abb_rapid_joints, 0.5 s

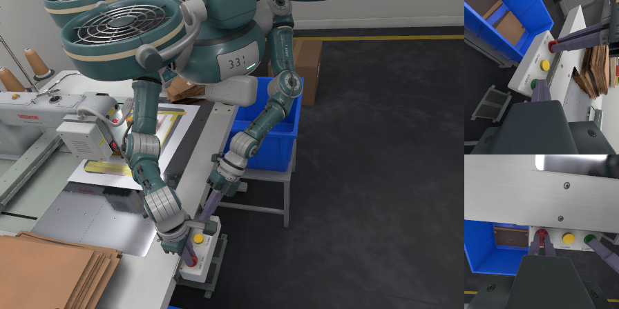R joints 38 33 -12 70 35 -104 134, 384 -344 802, 0 0 -100, -71 71 0, 8. L joints 49 -17 -83 55 56 -35 67, 306 -264 802, 14 -73 -66, -7 -68 73, 0. Torso joints 520. Camera 761 -354 1481, -64 29 -71, 52 85 -12
T_ROB_R: MoveAbsJ [37.6,33.2,-12.0,70.2,35.0,-104.4,133.9], vmax, fine, tool0;
T_ROB_R: g_MoveTo 7.8;
T_ROB_L: MoveAbsJ [49.2,-16.9,-82.8,55.4,55.8,-35.1,67.2], vmax, fine, tool0;
T_ROB_L: g_MoveTo 0.0;
Set_torso [520.0];

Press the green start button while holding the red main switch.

T_ROB_R: MoveAbsJ [37.4,33.4,-11.9,70.5,35.1,-104.5,133.9], vmax, fine, tool0;
T_ROB_R: g_MoveTo 0.0;
T_ROB_L: MoveAbsJ [50.8,-15.3,-81.7,61.2,53.1,-39.0,71.9], vmax, fine, tool0;
T_ROB_L: g_MoveTo 1.3;
